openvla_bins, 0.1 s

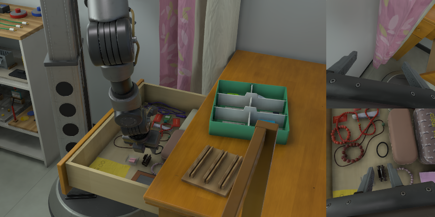R -51 133 1334, 15 45 88, 95 17 -25, 33. L -140 -369 1830, 77 53 36, 1 56 -83, 110. Base. Camera 1526, 0 -84 -54

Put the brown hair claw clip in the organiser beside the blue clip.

128 133 132 128 128 128 77 128 128 128 128 128 128 255 128 128 128
